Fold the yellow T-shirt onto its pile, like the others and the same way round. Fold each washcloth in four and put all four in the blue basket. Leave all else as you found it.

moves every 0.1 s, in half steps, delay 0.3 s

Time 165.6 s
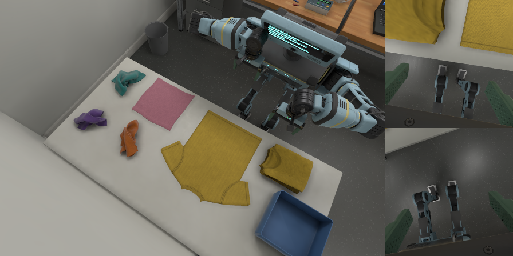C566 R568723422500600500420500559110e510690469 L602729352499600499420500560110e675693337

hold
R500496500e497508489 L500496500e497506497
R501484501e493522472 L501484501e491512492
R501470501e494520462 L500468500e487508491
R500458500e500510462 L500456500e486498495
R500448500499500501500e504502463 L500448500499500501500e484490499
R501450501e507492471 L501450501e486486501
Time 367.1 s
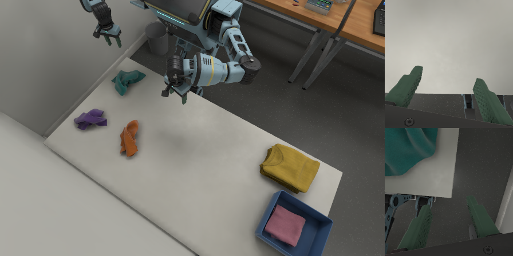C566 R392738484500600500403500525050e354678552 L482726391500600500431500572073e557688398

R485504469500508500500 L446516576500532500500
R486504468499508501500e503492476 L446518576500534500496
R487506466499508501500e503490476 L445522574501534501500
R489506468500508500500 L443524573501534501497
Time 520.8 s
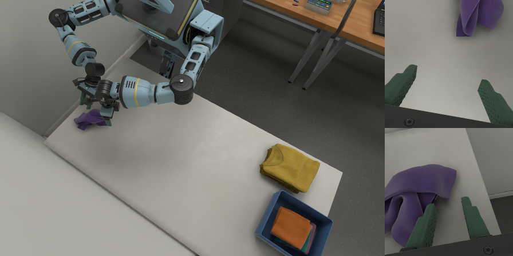C566 R355761397457569442416491553036e335703490 L400742373479598499508503600088e489690375

R488512483
R488510489
R493506493
R496502496
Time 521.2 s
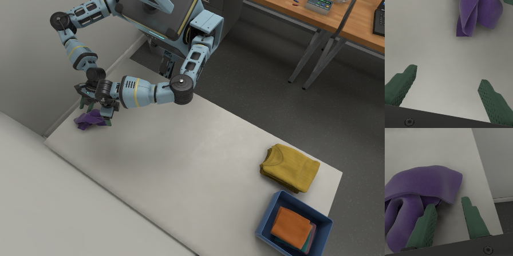C566 R354764393454569443415484550036e337704485 L400742373479598498508503600088e489690375

hold
hold
hold
R494502500
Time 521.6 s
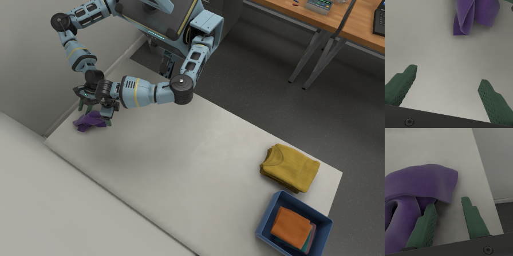C566 R352766391454569443415484550036e338705485 L400742373479598498508503600088e489690375

R487504502
R480508504501498501500
R477512504
R480516501500500500500
R483516498
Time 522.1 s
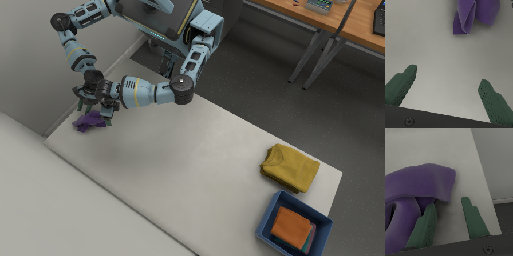C566 R351766391455569443414484549036e337705485 L400742373479598499508503600088e489690375

R487514496
R493510496
R497504497
hold
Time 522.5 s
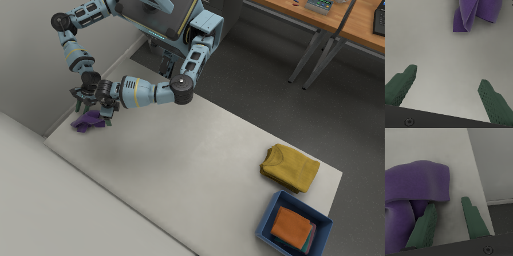C566 R347770391455569443414484549036e337706487 L400742373479598499508503600088e489690375

R500500500
hold
R501498501500500500503
R506488511500504497503
R512478522500506497500e495482506
R511476524500508497500
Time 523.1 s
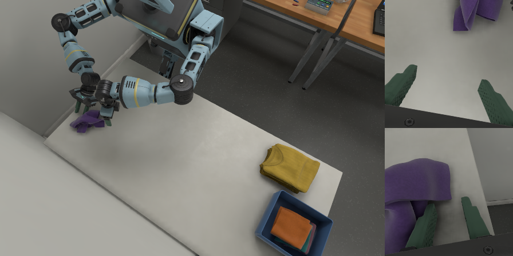C566 R346771391455569443414484549036e337707487 L400742373479598499508503600088e489690375

R506476520500510494500
R500478511500516489500
R496480507501522487503
R495480506501524487500
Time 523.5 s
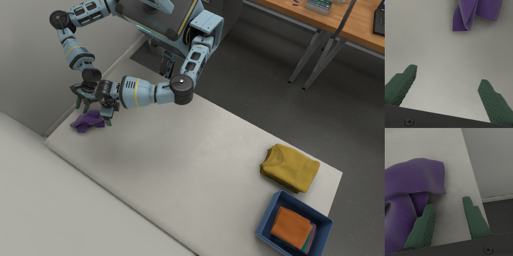C566 R348766395454570445416486553039e336704488 L400742373479598499508503600088e489690375

R495480506499524486500 L500500500
R490482507498526485500
R490484507498528485500
R490486507498530485500
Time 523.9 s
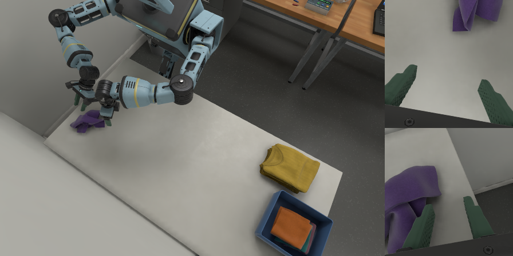C566 R347762397452574453425494566042e336702488 L400742373479598499508503600088e489690375

R493488507499530483500
R495490506499530483500
R497492503499530483500
R497496500499532483500
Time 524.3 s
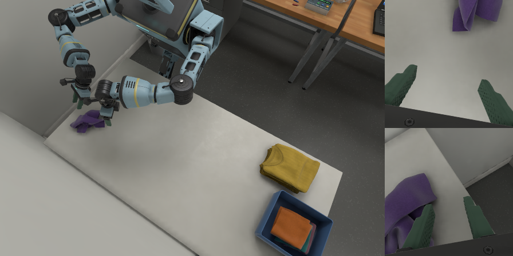C566 R345758399453579462441503581042e336701488 L400742373479598499508503600088e489690375

R497498497498532482500
R497498494498532482500
R496496493499532480500
R497498492501530482500
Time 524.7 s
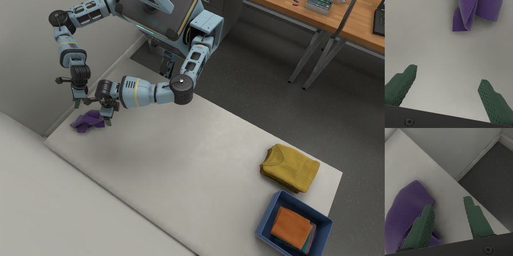C566 R345757399456585472463510592042e337701485 L400742373479598498508503600088e489690375

R495500490499530483500
R494500489498532482500
R492500488498532482500
R495500487499530483500
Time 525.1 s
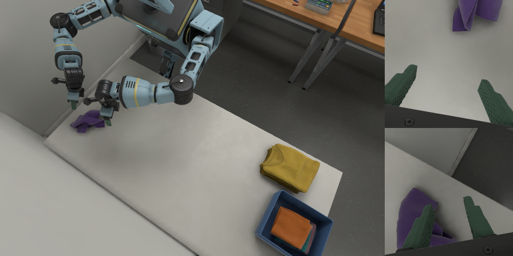C566 R344756397463591482487515598042e339702482 L400742373479598498508503600088e489690375

R497500489498528485500
R497500489498528485500
R498502487498528485500
R498506487499528486500
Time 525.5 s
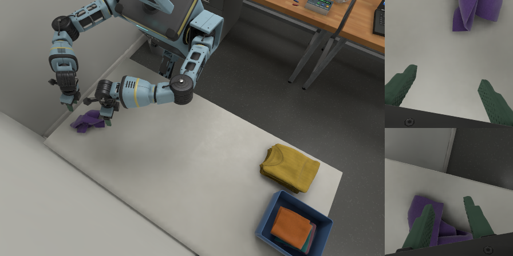C566 R343756395472595489513515598042e342703478 L400742373479598498508503600088e489690375

R499508486499526486500
R499510486499524486500
R501510487498522487500
R501512487498522487500
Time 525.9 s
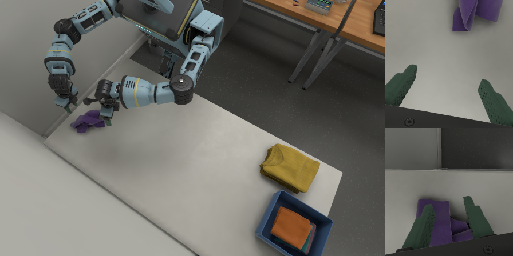C566 R342757392482598493535513593042e345704474 L400742373479598498508503600088e489690375

R502512486500520489500
R504512487498518490500
R502510489498516490500
hold
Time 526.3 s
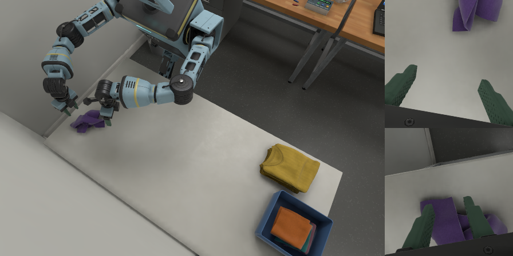C566 R343759389491599495552509585042e348706470 L400742373479598498508503600088e489690375

hold
R500500500
hold
R501502499
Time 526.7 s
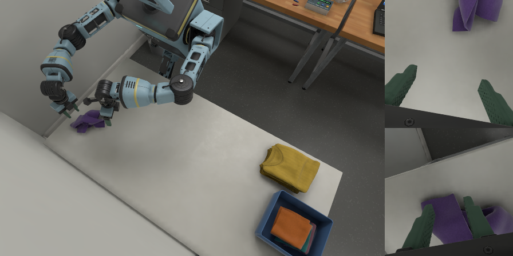C566 R343761387496600495560507580042e350707468 L400742373479598499508503600088e489690375

R503510494500494500500
R502518489500488500500
R504522487500484500500
R502524489499482501500
R501524493499486501500
R499522499500492500500
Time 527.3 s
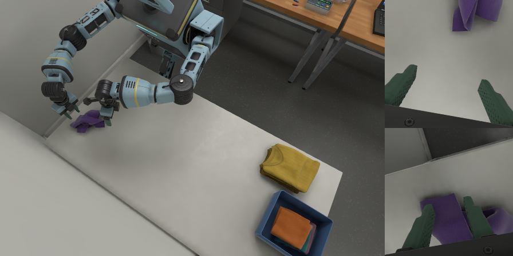C566 R343763386496600494556507583042e352708466 L400742373479598498508503600088e489690375

R497518500
R496516502
R494516503
R494516503
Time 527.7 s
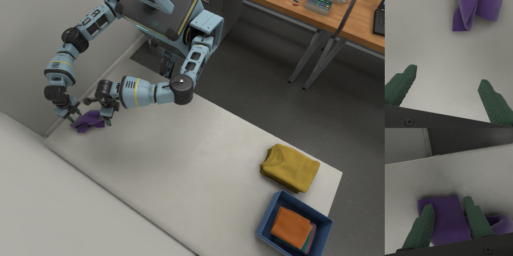C566 R344768384497600494547507588042e353710465 L400742373479598498508503600088e489690375

R494512503
R494508503
R496504502
hold
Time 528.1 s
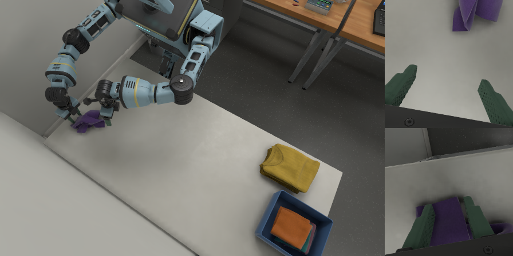C566 R343772385497600494547507588042e354712465 L400742373479598499508503600088e489690375

R500500500
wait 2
R501502499
R503506497
R506508497
R504506498
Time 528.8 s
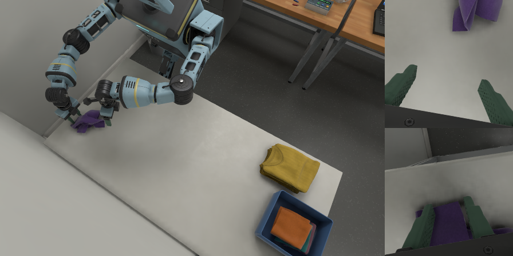C566 R342773385497600494547507588042e353712465 L400742373479598499508503600088e489690375

R501504499
R501506499500500500496
R500506497
R498506496500500500493
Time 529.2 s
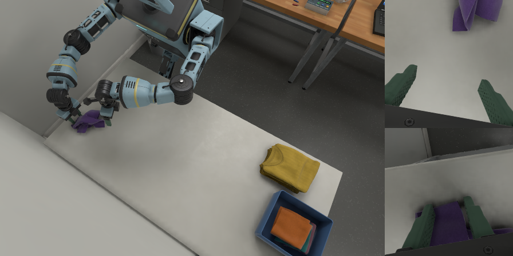C566 R343774385497600494547507588042e354713465 L400742373479598499508503600088e489690375

R498506496
R498506496500500500493
R497506494
R497506497501500501496
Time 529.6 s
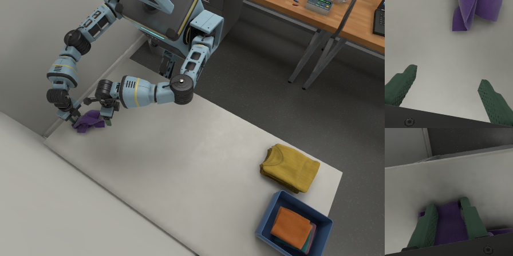C566 R343774384497600493547507588034e355713464 L400742373479598498508503600088e489690375

R497506497
R497506497501500499495
R496506496
R497506497500500500495
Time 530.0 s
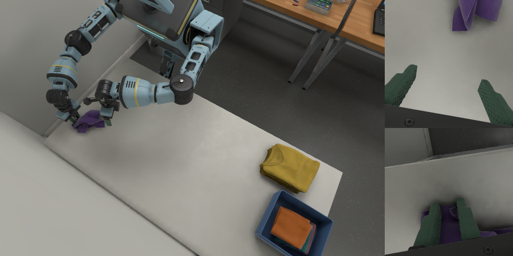C566 R342774383496600493547508588023e356713463 L400742373479598498508503600088e489690375

R497506497
R497506497503500500496
R498506496
R498508496500500500497
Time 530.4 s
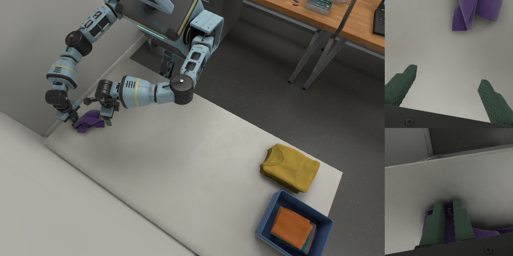C566 R342774382497600493547508588013e357713462 L400742373479598498508503600088e489690375

R497506497
R497506497
hold
R499508499
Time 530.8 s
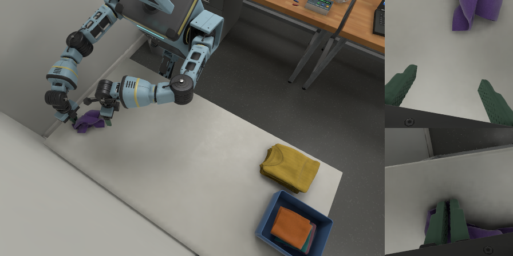C566 R341774381497600493547508588006e359712461 L400742373479598498508503600088e489690375

hold
hold
hold
hold
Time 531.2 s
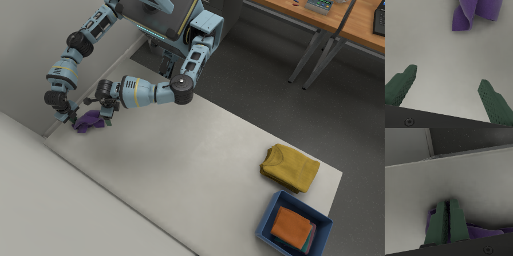C566 R341774381497600493547508588006e359712460 L400742373479598498508503600088e489690375

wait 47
R499494501503500500500 L499502499500506500497
R499482501503500500497 L497502497499510499495
R499470501 L497500497497512497500
R500464503 L497498497497514497496
R499462504 L497500497496518499500
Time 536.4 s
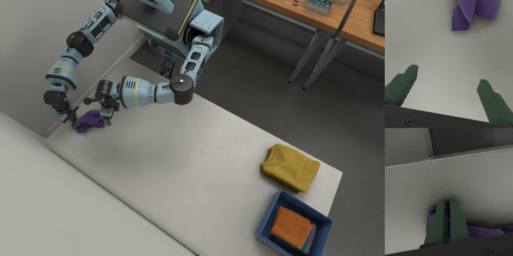C566 R341773381497600494547507588006e359712460 L400742373479598499511503599083e489690375

R500464506 L497502494496520499496
R502464510501504499500 L496502493497522497500
R503464514501510499500 L493502493497526497496
R506464522501512499500 L490504493494530497500
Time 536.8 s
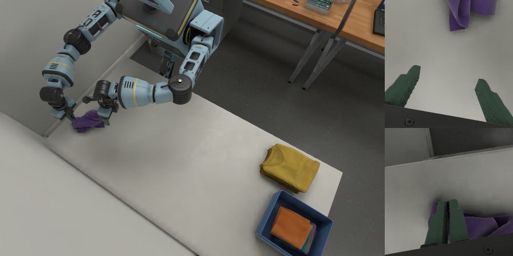C566 R341765382496600494547507588005e357708461 L400742372481598498523506597075e487690376

R510464534501514499500 L487506491493530499495
R513466539501514499500 L484508491494532497500
R516472542501514499500 L483508492494532497495
R520480543501514499500 L483508492494532497500
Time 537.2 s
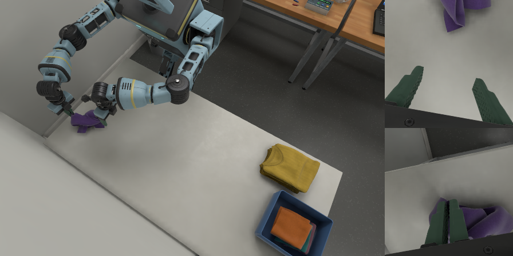C566 R342757386497600495553506584005e353705465 L398742371483598499543509590066e485691377

R523486543501514499500 L486508492494532497496e482498511
R524492542503518497500 L484508493494530497500
R524494539503520497500 L484506493494528497496
R524498539503520497500 L486510495496526496500
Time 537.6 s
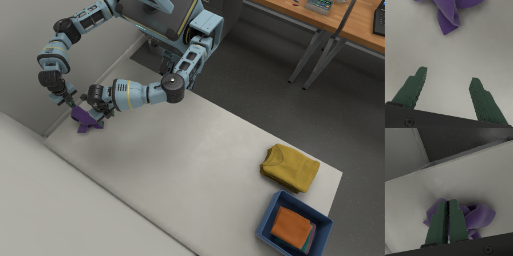C566 R345752395497600496562505578005e345704474 L394744369484599499564511576057e480692379

R526496540503520497500 L483508495496526499497
R527498539503518497500 L484508496496524499500
R525498537503516497500 L486506498496522499500
R524498536503516497500 L487506496497520497500
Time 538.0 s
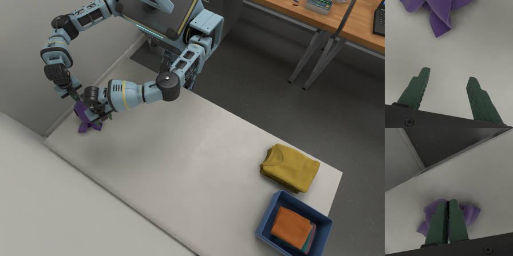C566 R351750404498600498573503569005e340704481 L391746368487599498579512561050e475692381

R524498530503514497500 L486506498497518497495
R521500528503512497500 L489506498497516500500
R519500523501510499500 L490506499497514500500
R510500515
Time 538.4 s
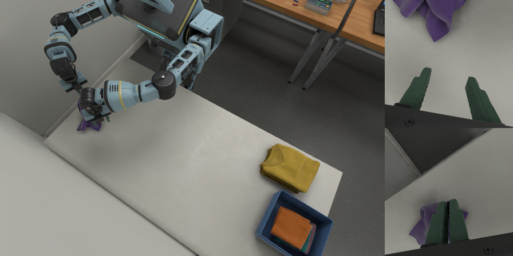C566 R356750412499600499581501559005e337705486 L388747367488599498588512546045e470694384

R503500506503502500500
L500500500500500500500
R501500499500502500500
hold
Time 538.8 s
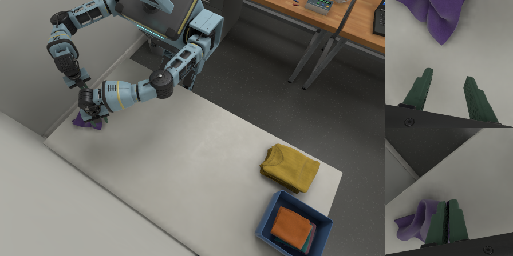C566 R359750416500600500584500555005e336706489 L386748367488599498591512539045e468695386

hold
hold
hold
R506502505500502500500 L500500500500504500500
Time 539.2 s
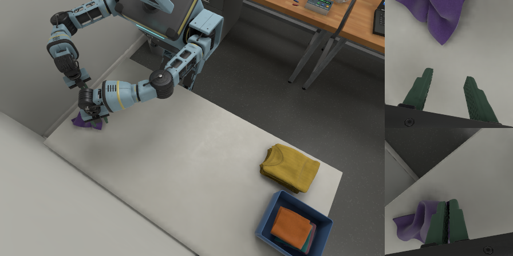C566 R359750416500600501584500554005e336706489 L386748367488599498591512539045e468695386

R515506511500506500508 L500500503499506499500
R519508515500508500500 L500500503499508499500
R522508518500510500490 L499500504500510500500
R528508520499512499500 L500502506501512499500
R531510523499512499500 L500504508500512497500
